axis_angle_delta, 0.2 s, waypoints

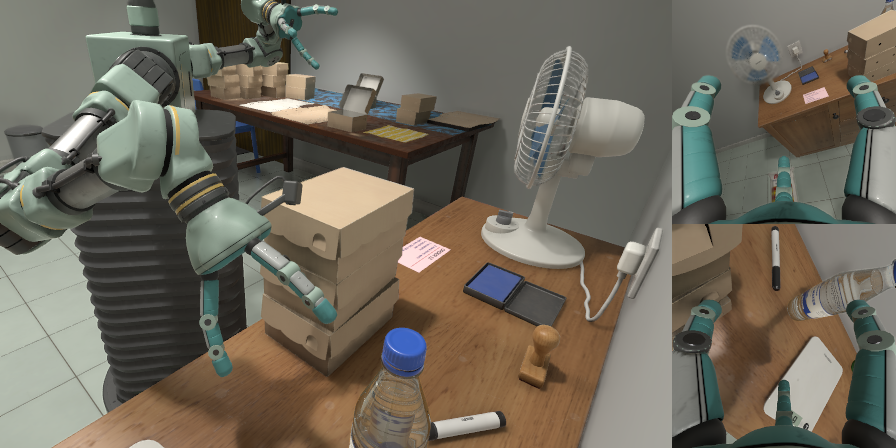R 279 -760 163, 52 -41 -75, -44 -88 17, 142, tips 0 -82 147, 71 41 147, -71 41 147. L 433 18 435, 58 -75 -31, -76 -64 10, 142, tips 0 82 147, 71 -41 147, -71 -41 147. Camera 246 -1106 463, 21 87 -45, 98 -21 6

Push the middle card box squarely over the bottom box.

right position: -3.0 -0.3 2.5; thumb: 0.0 0.0 0.0; middle: 0.0 0.0 0.0
left position: 0.0 0.0 0.0; rotation: -0.70 -0.72 0.02 0.1
